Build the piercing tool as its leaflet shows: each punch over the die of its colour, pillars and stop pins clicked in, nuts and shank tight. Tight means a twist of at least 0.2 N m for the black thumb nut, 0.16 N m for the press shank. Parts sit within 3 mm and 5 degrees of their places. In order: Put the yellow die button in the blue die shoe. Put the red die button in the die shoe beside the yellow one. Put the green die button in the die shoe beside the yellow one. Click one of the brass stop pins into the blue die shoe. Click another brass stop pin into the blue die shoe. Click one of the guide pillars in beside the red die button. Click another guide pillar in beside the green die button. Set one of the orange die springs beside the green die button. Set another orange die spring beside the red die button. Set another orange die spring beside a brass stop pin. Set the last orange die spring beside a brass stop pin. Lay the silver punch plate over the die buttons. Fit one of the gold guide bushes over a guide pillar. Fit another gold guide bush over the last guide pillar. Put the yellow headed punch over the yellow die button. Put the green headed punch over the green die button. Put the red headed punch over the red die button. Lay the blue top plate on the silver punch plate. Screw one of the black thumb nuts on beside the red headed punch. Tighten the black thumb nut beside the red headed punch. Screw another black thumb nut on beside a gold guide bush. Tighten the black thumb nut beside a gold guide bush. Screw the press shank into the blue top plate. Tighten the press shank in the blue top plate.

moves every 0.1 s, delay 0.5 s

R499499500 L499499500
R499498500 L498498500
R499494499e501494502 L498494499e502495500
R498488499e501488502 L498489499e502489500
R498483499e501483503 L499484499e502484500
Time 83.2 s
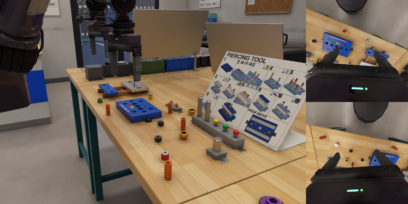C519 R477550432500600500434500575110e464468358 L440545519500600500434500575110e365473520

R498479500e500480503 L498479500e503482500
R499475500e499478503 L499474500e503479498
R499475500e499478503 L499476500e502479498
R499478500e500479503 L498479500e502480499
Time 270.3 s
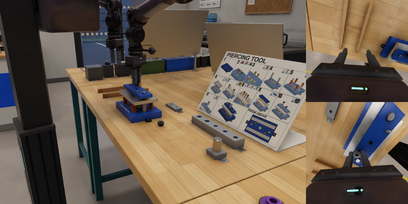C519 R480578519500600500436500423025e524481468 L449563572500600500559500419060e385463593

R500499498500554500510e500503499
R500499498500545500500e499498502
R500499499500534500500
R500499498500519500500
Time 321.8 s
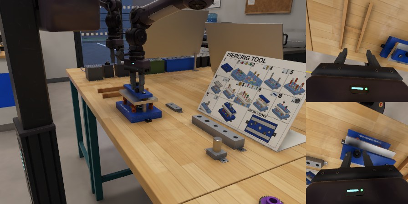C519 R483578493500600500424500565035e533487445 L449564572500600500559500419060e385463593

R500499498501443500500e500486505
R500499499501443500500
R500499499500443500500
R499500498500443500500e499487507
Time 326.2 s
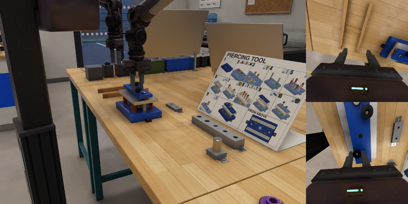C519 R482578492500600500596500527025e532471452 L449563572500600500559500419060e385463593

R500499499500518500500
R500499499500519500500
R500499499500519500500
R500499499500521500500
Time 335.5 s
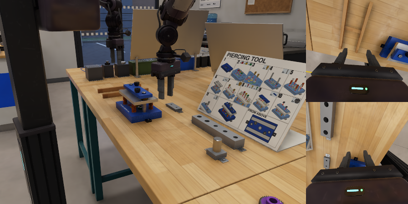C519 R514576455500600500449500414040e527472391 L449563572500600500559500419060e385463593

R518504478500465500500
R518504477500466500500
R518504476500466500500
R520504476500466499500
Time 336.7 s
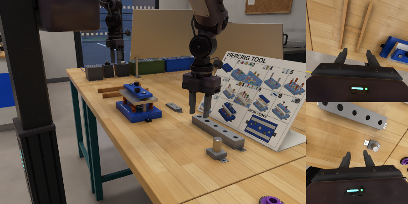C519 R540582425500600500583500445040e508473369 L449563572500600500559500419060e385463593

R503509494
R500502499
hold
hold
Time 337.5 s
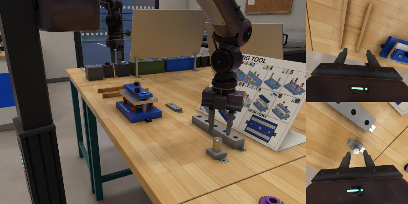C519 R549588414500600500589500455040e508474370 L449563572500600500559500419060e385463593

hold
hold
R497505499
R496512499499500500500
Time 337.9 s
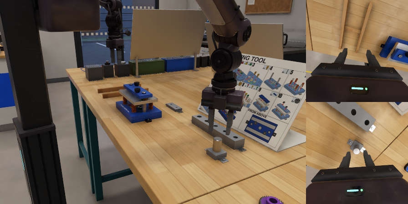C519 R549588414500600500589500455040e509474370 L449563572500600500559500419060e385463593

R497516499
R499516500
R499516500
R499513500501500499470
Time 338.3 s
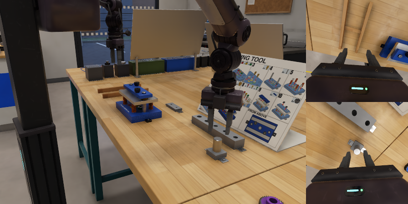C519 R548589414500600500589500455040e509474370 L449563572500600500559500419060e385463593

R498507499
R498502499500500500500
hold
hold
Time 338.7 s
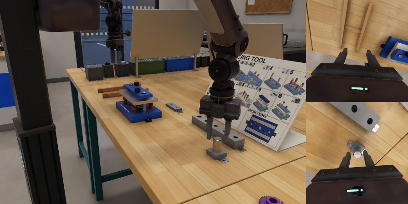C519 R548598414500600499589500455040e513475374 L449563572500600500559500419060e385463593

hold
hold
hold
R499497501
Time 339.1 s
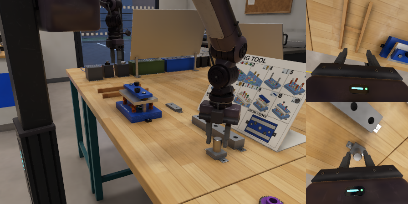C519 R548599414500600500589500455040e514476374 L449563572500600500559500419060e385463593

R499489501
R498480501
R494477505500499500500
R490479511500497500500
R482481522500493500500
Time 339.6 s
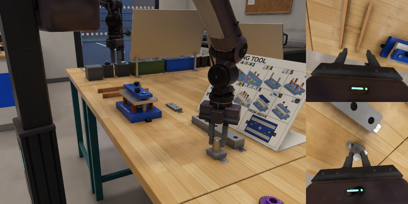C519 R548598414500600500589500455025e513476374 L449563572500600500559500419060e385463593

R476481532500488500500
R471482538499483500500
R469484541500479500500
R469485541500478500500
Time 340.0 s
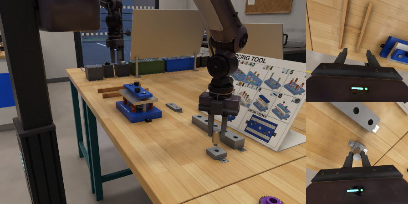C519 R545589417500600500591500458025e510474371 L449563572500600500559500419060e385463593

R469485539500477501500
R471486538500476500500
R471487538500475500500e525499531
R471487537500475500500e525498537
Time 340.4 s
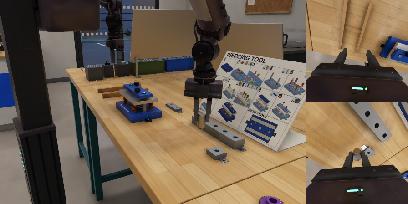C519 R533582434501600500599499485025e512474373 L449563572500600500559500419060e385463593

R472487537500475501500e524499540
R471488537500475501500e523500543
R471488537500475500500e521499548
R470487538500475500500e519497553
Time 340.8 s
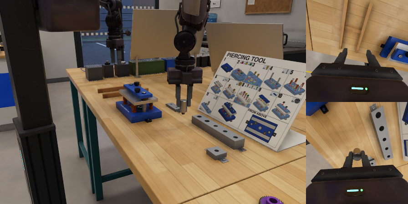C519 R522577449501600500599499517025e522475384 L449563572500600500559500419060e385463593

R470488539500476500500
R469488539500477500500e511491561
R469488541501478501500e505486564
R469489540500480501500e498489563
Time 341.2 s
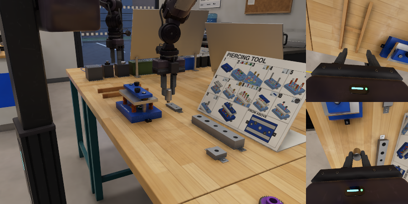C519 R508571468500600499582500557025e532474402 L449563572500600500559500419060e385463593

R469491539500484500500e492484562
R474493533501489500500e489487550
R480496526501494500500e490494535
R481501523e490503530
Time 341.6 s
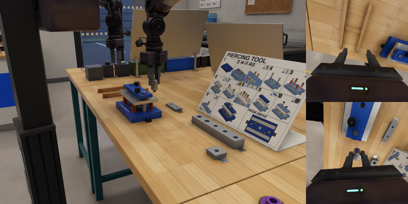C519 R495567486500600499557501582025e536470429 L449563572500600500559500419060e385463593

R482506522500499500500
R488513513
R496516505
R499510500
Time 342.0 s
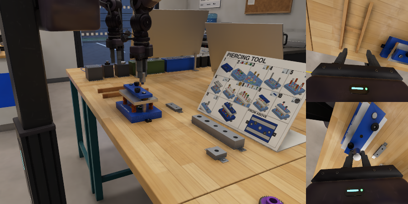C519 R485565501501600500545500589025e532466451 L449564572500600500559500419060e385463593

R500502498
R500499497501500500500
hold
hold
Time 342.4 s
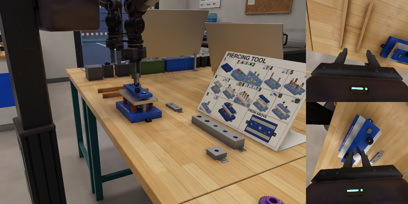C519 R480570506501600499544501590025e529470461 L449564572500600500559500419060e385463593

hold
hold
hold
R501499497
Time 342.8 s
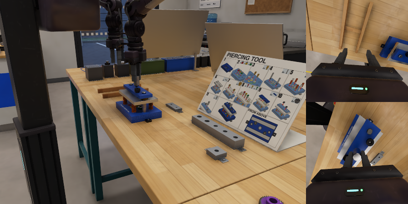C519 R481571506500600500545500590025e529470460 L449563572500600500559500419060e385463593

hold
hold
hold
hold
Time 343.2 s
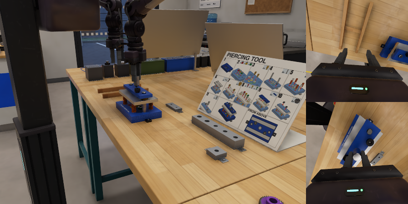C519 R481571506500600500545500590025e529470461 L449564572500600500559500419060e385463593

R499500499
R499502500
R499503500
R499504499
R500505498
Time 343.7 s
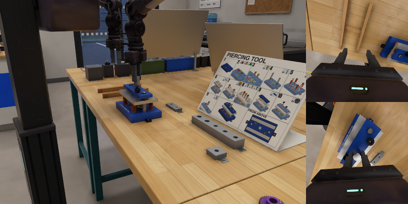C519 R481571506500600500545500590025e529470460 L449563572500600500559500419060e385463593

R500505498
R499504499
R500499499
R499499499
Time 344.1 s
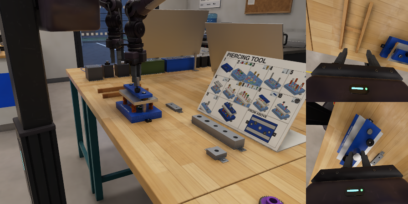C519 R481572506500600500545500590025e529471461 L449564572500600500559500419060e385463593

hold
hold
hold
hold
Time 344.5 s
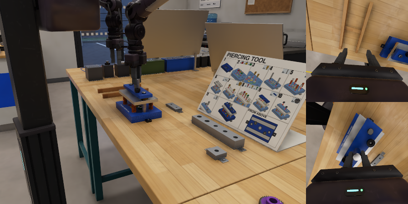C519 R481574506500600500544500590025e529472461 L449563572500600500559500419060e385463593

R499499499500504500500
R499499499500524500500
R499500499500545500500
R499500499500554500500
R499500499500556500500e500501500
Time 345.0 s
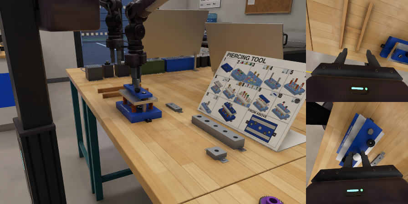C519 R481574506500600500545500590025e529472461 L449564572500600500559500419060e385463593

R499500499500556500500
R499500499500556500500e500500500
R499500499500556500500e500500500
R499500499500556500500e500500500
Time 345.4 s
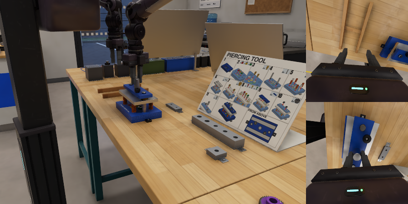C519 R481574506500600499585500552025e529477459 L449563572500600500559500419060e385463593

R499500499500556499500e500500501
R499500499500556499500e500503500
R499500499500556499500e500497502
R499500499500556499500
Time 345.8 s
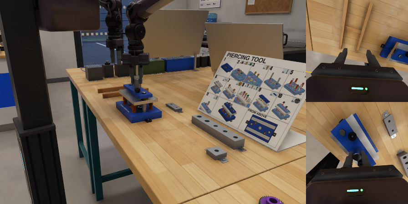C519 R481574506500600499595500470025e529476459 L449563572500600500559500419060e385463593

R499500499500556499500e500503500
R499500499500556499500e499497503
R499500499500556499500
R499500499500556499500e499500502
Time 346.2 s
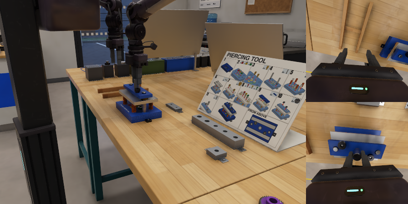C519 R481574506500600500540500409025e529476459 L449564572500600500559500419060e385463593

R499500499500556500500e499500501
R499500499500556500500e499497502
R499500499500556500500e499498502
R499500499500556500500e500504499
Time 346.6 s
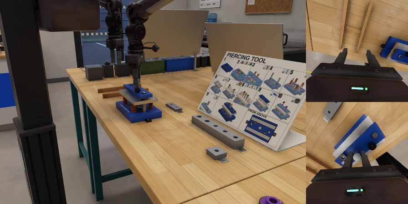C519 R481574506500600500458500409025e529477459 L449564572500600500559500419060e385463593

R499500499500556500500e499501501
R499500499500555500510
R499500499500546500509
R499500499500534500500e499508499
